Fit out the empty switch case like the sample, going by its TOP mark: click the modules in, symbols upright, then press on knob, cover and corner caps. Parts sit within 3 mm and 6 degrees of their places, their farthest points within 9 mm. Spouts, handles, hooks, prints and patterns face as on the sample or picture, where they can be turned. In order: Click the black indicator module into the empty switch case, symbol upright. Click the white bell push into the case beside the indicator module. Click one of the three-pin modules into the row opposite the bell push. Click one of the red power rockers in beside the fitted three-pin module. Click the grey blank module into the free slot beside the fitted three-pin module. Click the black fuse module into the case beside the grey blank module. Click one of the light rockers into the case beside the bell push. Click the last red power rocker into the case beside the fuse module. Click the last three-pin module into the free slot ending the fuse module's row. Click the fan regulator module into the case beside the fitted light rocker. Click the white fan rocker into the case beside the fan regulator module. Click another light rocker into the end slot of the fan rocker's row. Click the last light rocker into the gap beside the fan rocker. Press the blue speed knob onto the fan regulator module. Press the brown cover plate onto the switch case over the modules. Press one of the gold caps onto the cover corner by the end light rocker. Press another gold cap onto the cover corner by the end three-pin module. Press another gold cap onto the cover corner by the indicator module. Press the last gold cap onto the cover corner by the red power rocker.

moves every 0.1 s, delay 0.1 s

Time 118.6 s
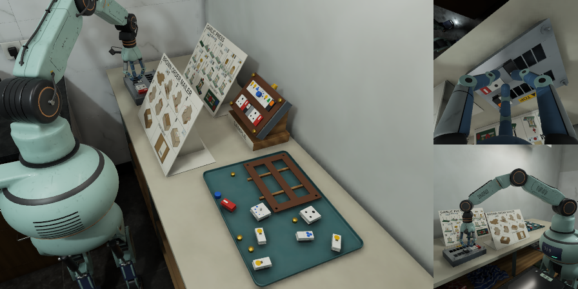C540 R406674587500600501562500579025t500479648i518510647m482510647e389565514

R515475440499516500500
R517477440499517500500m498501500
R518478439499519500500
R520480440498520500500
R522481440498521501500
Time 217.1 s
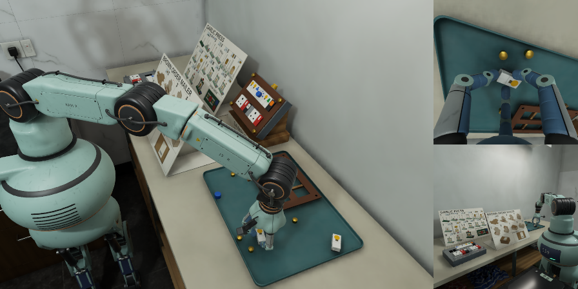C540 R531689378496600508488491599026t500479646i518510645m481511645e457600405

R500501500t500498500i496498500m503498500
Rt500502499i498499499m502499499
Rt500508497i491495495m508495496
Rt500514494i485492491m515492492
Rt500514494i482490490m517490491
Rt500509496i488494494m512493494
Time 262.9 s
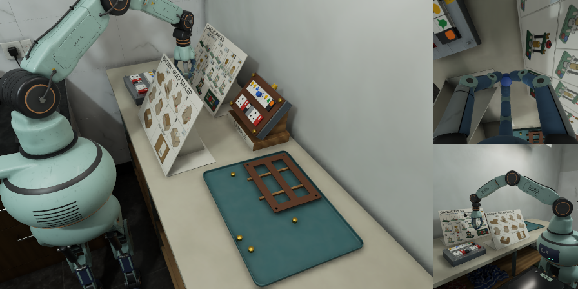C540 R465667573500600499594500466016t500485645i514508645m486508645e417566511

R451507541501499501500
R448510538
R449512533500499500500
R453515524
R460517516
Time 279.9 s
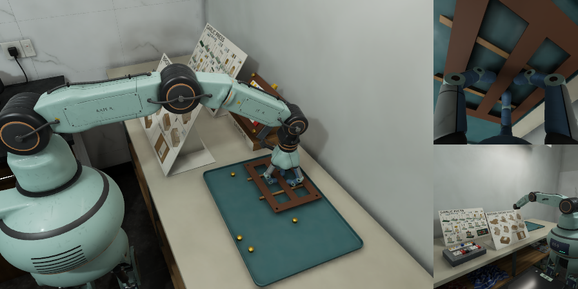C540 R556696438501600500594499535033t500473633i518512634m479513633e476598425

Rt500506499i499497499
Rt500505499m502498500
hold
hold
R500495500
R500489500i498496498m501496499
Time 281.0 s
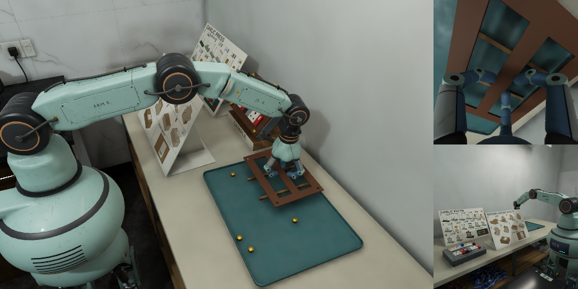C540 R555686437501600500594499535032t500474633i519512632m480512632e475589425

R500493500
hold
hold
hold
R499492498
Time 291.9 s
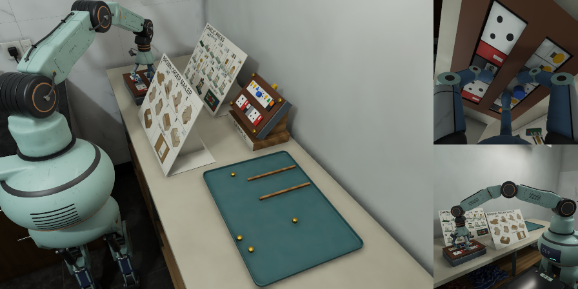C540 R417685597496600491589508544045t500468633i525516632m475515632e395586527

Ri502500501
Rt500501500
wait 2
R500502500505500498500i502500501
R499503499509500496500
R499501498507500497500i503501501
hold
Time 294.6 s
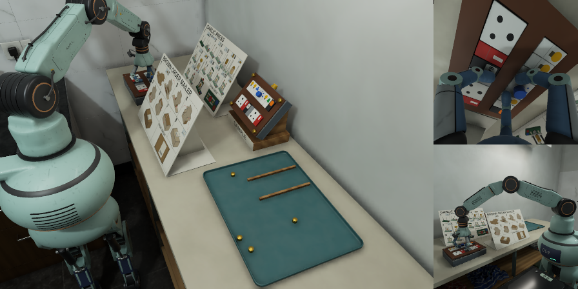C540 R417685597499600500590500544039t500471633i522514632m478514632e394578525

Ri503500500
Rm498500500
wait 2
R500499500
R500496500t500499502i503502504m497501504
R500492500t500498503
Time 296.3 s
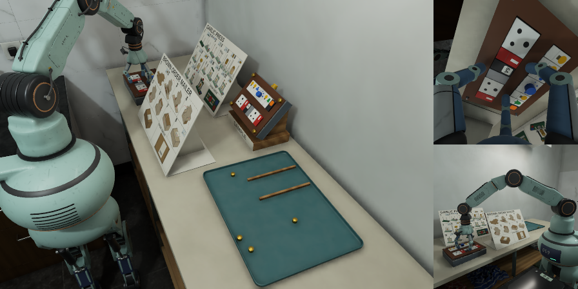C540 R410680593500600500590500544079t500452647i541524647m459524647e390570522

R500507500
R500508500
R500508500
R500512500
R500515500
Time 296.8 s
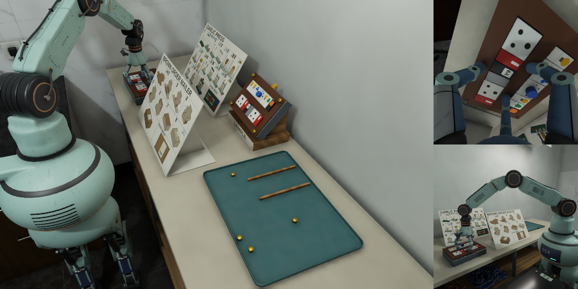C540 R410682593499600501590500544080t500452647i542524645m458524647e390571523

R500518499i501501502
R500520499
R500519500
Ri501502502
Rt500501500
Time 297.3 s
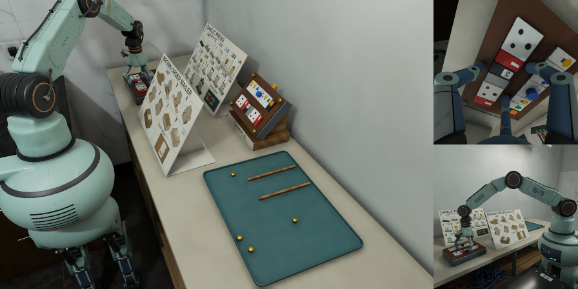C540 R410683593500600501590500544081t500451646i542523646m458524645e390572523

hold
Ri501503502m500501502
R500513499
R500507499i502503502m501501503
R500497499i502504502
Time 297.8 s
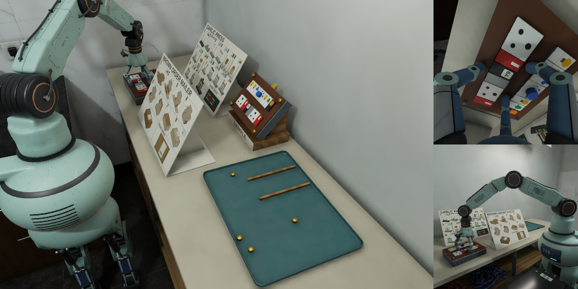C540 R410683593501600501590499544080t500451646i542523646m458524646e390572523

R500487500
R500483500i500501500
R500486500i499498499m500499499
R500494500
R500498500i499498499
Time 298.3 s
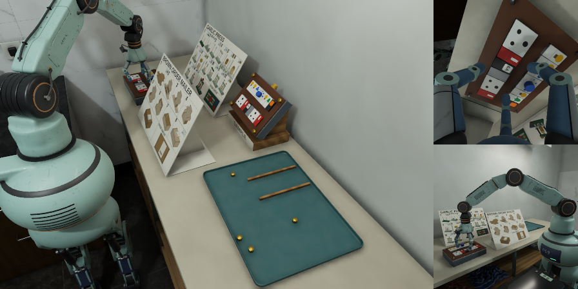C540 R410677593500600500590500544081t500452646i542525648m459524648e390568521

hold
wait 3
Rt500498501i502501500m498501500
Rt500490503i509505502m491505502
Rt500479503i519511502m481511502
Rt500475501i525514500m475514500
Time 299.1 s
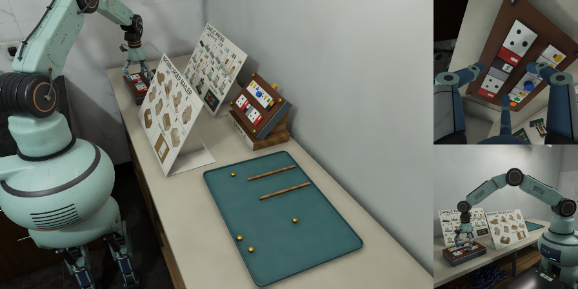C540 R410677593499600500590500544086t500449648i544525647m456525648e390568521

Rt500478498i521512498m479512498
Rt500486497
Rm495503498
hold
hold
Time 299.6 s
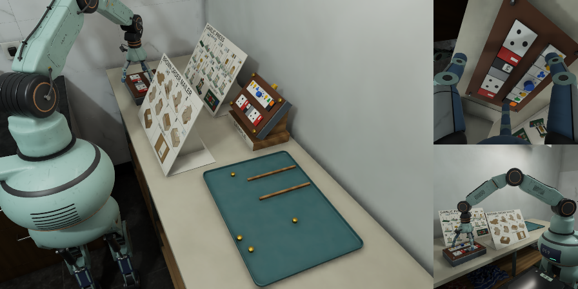C540 R410677593499600500590500544142t500419647i570540647m430540647e390568521

R508498502t500512500i490494500m510495500
R518494505500501500500t500513500m510494500
R533489505500503500500t500511499i491495499m509495499
R546485503500504500500t500507499i492496499m509495499
R555483497500505500500t500505500i491495500m510494500
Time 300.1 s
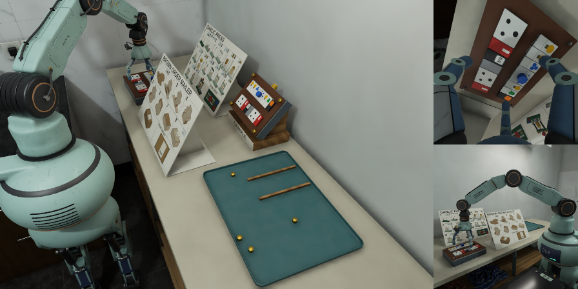C540 R418674594500600500590500543123t500431647i561535647m439535647e394570521

R559482490500507500500t500505500i490494500m511494500
R560482482500508500500t500506500i490494500m511494500
R559484476500508499500t500507500i490494500m510494500
R555486469500508499500t500508500i490494500m510494500
R553487464500509500500t500508500i490494500m510494500
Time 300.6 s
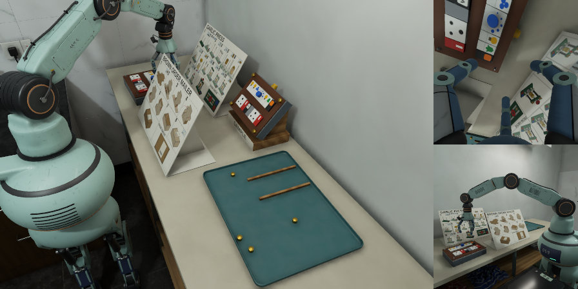C540 R449665587499600500595501531095t500440647i547527647m454526647e409571516

R550489460499509500500t500508500i490494500m510494500
R548491456499509500500t500509500i489494500m510494500
R545493453500510499500t500509500i489494500m510494500
R543494450500511499500t500512500i489494500m511494500
R540496449499510500500t500512500i489494500m511494500
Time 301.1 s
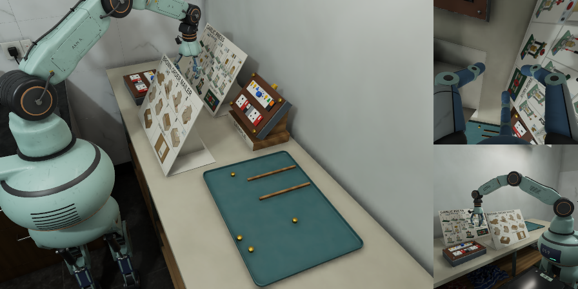C540 R476659565499600501599501514064t500453647i532518647m469518647e421565504

R538497447499510500500t500512500i490494500m509495500
R536498445499511500500t500512500i495497500m505497500
R533499444500511500500t500512500i496498500m503498500
R531501443500510499500t500503499i494496498m506497498
R530502442499510499500t500514494i480488489m520488489
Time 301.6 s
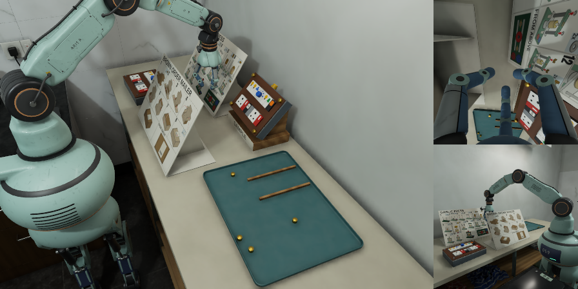C540 R496658535499600501600501494034t500472647i520512647m480512647e431559489

R528503442499510500500t500504499i495497498m505497498
R527505440499509500500t500515495i486492492m514492492
R525507439500509500500t500497503i511507505m489506505
R523508439500509500500t500497503m489506505
R520510439499508500500
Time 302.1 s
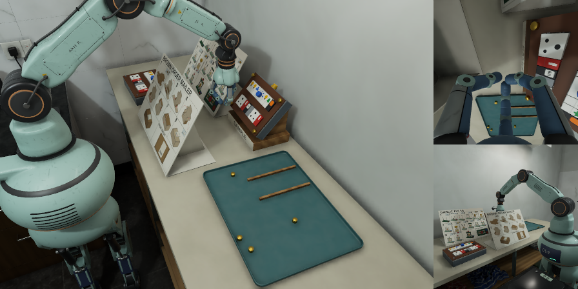C540 R511660502499600501597501476005t500485643i507504641m493504641e439557474

R518512439499508499500
R515516438499508499500
R512519439499507500500
R508523440500505500500
R502526443500504500500
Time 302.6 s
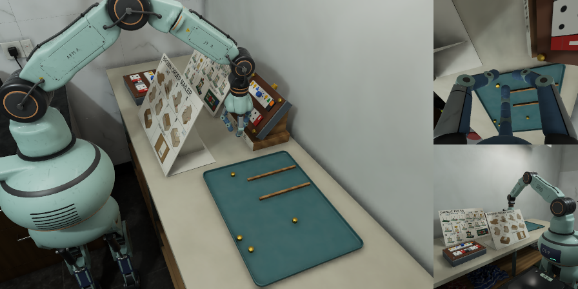C540 R520668469499600500592501462027t500478647i518511646m481511647e446559458

R495529452499503500500
R490529466
R488525479
R490516490
R494508496
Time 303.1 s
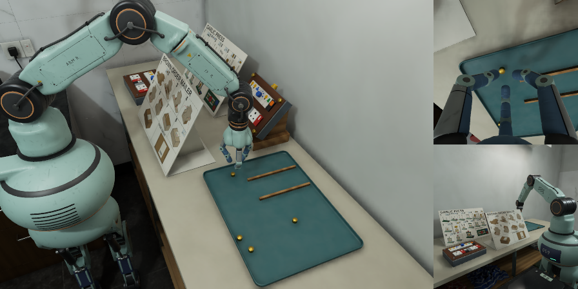C540 R517682446499600500591501458027t500478647i519511646m481511647e450562447

hold
hold
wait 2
R500503500
R499507500
R499512500
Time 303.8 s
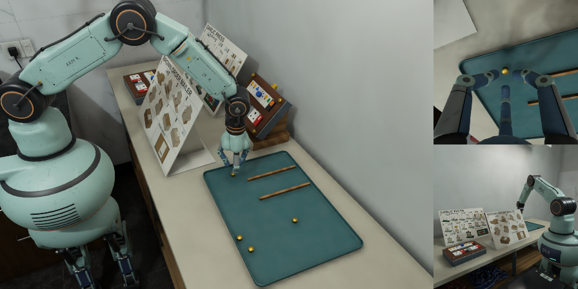C540 R515685445499600500591500458027t500478647i519511646m481511647e451563447

R499515499
R500515499500500499500
R500512500
R500509500
R500505500
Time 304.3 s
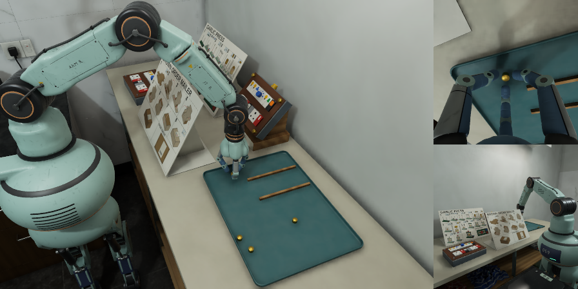C540 R515692445500600500591500458027t500478647i519511646m481511647e453567447

R500503500
hold
hold
R500500500t500505500i497498500m504498500
hold
Rt500505500i497498500m504498500
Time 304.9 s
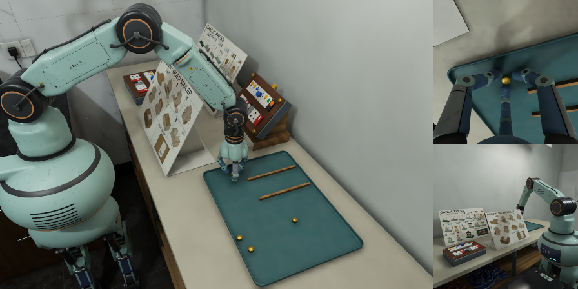C540 R515693445500600500591500458026t500479647i518511646m481511647e453568447

Rt500505500i496498500m505498500
Rt500505500i497498500m504498500
Rt500505500i496498500m504497500
Rt500505500i496498500m505497500
Rt500501499i500499500m501499499
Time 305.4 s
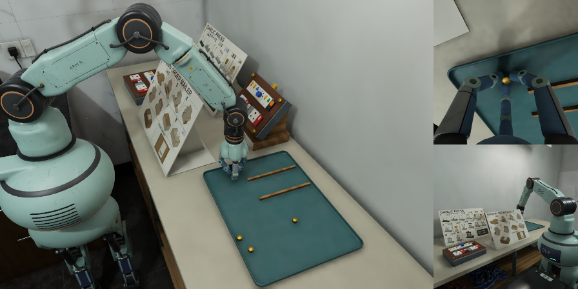C540 R515693445500600500591500458013t500487647i513508647m487508647e453568447

Rt500506496i494496496m508495495
Rt500511494i487492492m514492491
Rt500515492i482490489m518490489
Rt500514493i483491490
Rt500513493
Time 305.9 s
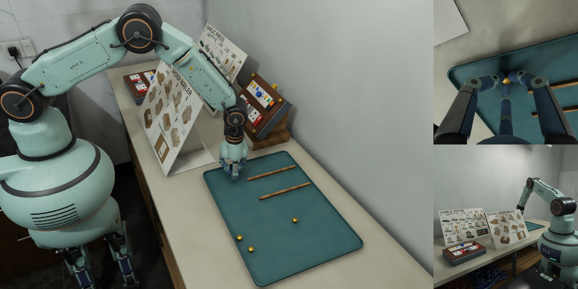C540 R515693445500600500591500458009t500489646i512507646m489507646e453568447

hold
Rm516489489
hold
hold
R500492500
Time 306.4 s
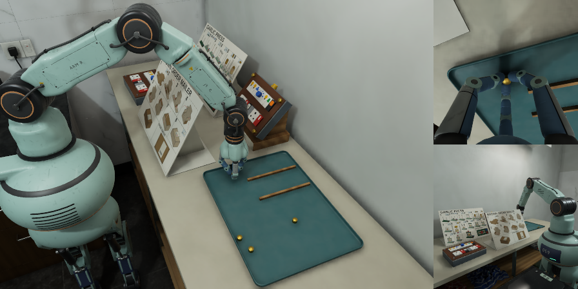C540 R515693445500600500591500458009t500490646i512506646m489507646e453568447

R501483503
R505476515501499500500
R508475531501498500500
R505477547501497500500
R499482557501496500500i483493490
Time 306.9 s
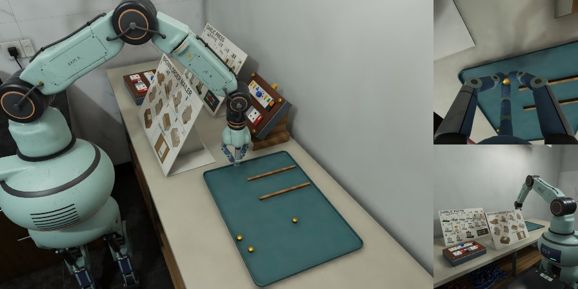C540 R517683454501600501592500460009t500490646i512506646m489507646e451563450

R493486561502496499500
R488488561502495499500
R485489560502494499500
R483490560502494499500
R481491560503494499500
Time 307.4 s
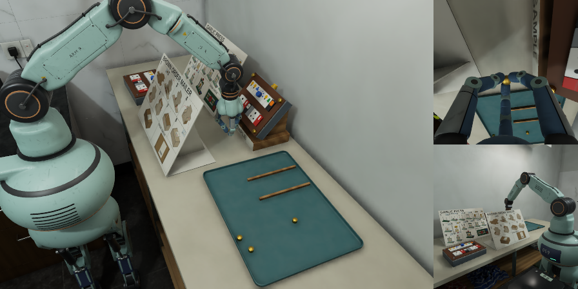C540 R512676487502600503595499468009t500490646i511507645m488506646e444560466

R479492559503494499500
R477493558503494499500t500512494m518491490
R475494558503493499500
R475494557503493498500
R474494557503493498500
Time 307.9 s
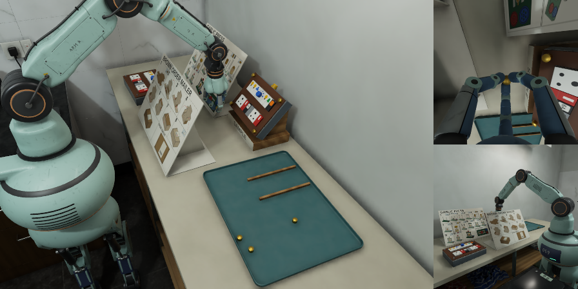C540 R500672519504600508598498480009t500490646i511507645m488507646e436558481

R472495557503493498500
R471496557502493498500
R470497555502493498500
R469497554503493498500
R468497553503493498500
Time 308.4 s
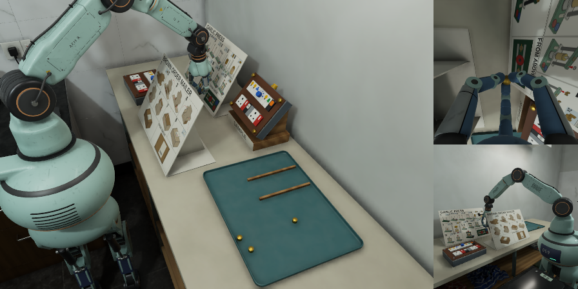C540 R485670551507599512600494493009t500490646i511507645m488507646e426558494

R467498553502493498500
R465500553502493498500i484491491m519491489
R465501552502494499500
R463501552503494498500t500509495i487493492m516492490
R462502551503494498500t500507496i489494494m513493492
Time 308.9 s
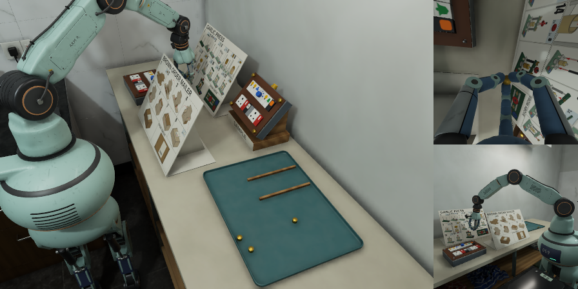C540 R466669580508598517599491505009t500490646i512507646m489507646e416564507

R461502550502494498500t500508496i488494493m514492492
R460504549501495498500i487494493
R458505548502495499500t500510495
R458506546502495499500m515493492
R456509544502496499500t500511494i485493491m516492490
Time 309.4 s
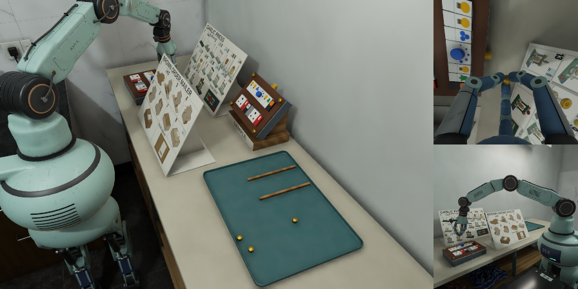C540 R445671607510597520598487515009t500489646i512507646m489507646e405575519

R456511541501497499500i484493491m517491490
R459513534t500512494i483492490m518491489
R465514526
R474513516
R483511508501500500500
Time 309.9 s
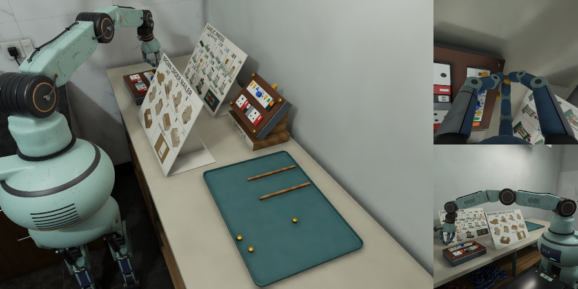C540 R423678625510597521597486518009t500490646i511507646m489507646e395596529

R493506503
hold
hold
hold
hold
R499501500501500501500
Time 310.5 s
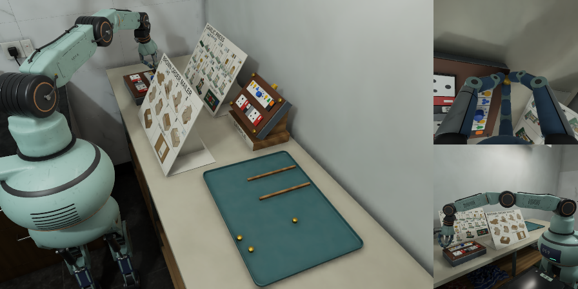C540 R420680626510597522597486518009t500490646i511507646m489507646e392600530

R499502500
R499504499500499502500
R499507499500499503500
R499507500
R500505500
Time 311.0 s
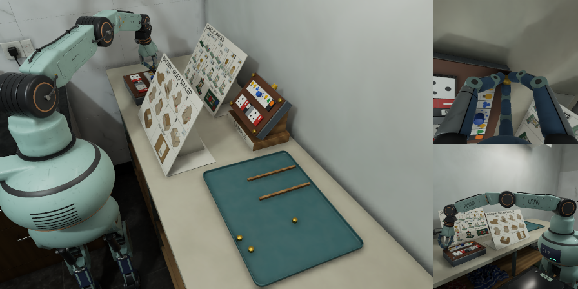C540 R420682626507597523598489518008t500490646i511507646m489507646e393600530

hold
hold
hold
hold
Rt500506497i491496496m509495495
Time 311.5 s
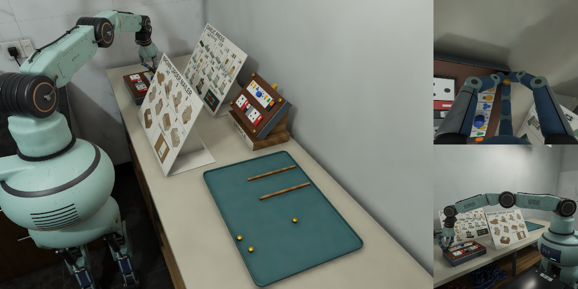C540 R420683626507597523598489519008t500490646i511507645m489507646e393601530

Rt500500499i499500500m501500500
Rt500498500i502501500m498501500
Rt500496500i503502500m497502500
Rt500493500i505503499m495503500
Rt500492500i505503500m495503500
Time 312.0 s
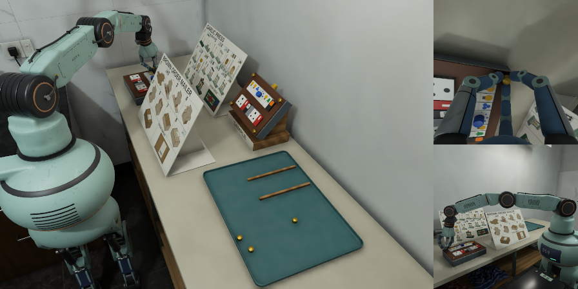C540 R420683626507597523598489519014t500486646i514508646m487508646e393601530

Rt500493501i502501501m495503501
Rt500495501m495502501
R499497500i501500500m498501500
R499490500t500506498i492495496m508495497
R500485500t500514494i484491491m517490491
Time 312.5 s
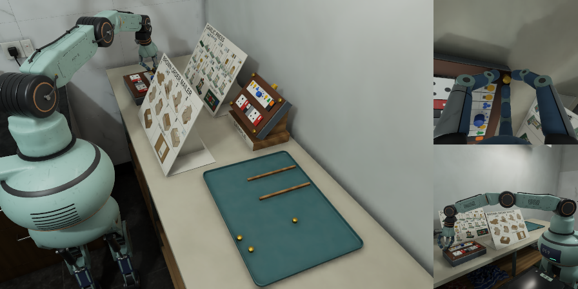C540 R420682626507597523598489519026t500479647i517510646m482511646e393600530

R502486499t500520490i477487485m524486485
R502492499t500495502i506503503m494503503
hold
Rt500490505
hold
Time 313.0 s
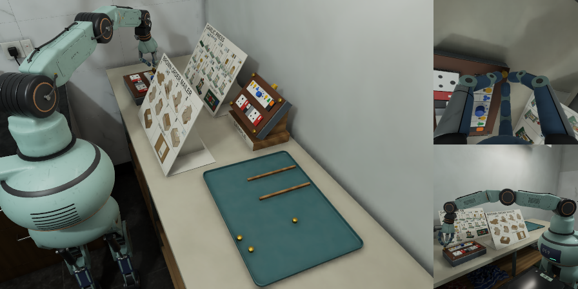C540 R420677626507597523598489519017t500482645i514507645m486508645e393596530

Rt500504501i498499501m503499501
Rt500505500m504498500
Rt500506500i496498500m504498500
Rt500506500i496498500m505497500
Rt500505500i496498500
